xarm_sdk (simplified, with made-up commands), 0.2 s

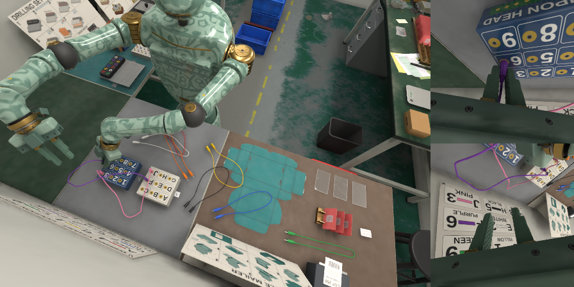R 693 -151 267, 25 51 -83, -78 60 14, 30. L 628 -143 69, 45 -27 -85, 50 87 -1, 11. Base. Camera 760 351 875, -44 -11 -89, -36 93 6
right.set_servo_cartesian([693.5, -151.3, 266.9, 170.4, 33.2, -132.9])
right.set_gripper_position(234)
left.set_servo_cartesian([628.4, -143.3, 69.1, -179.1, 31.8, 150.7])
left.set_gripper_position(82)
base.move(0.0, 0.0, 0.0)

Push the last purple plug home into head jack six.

right.set_servo_cartesian([693.4, -151.8, 267.9, 170.3, 33.1, -132.9])
left.set_servo_cartesian([629.1, -143.5, 70.4, -179.0, 31.6, 150.7])
left.set_gripper_position(2)
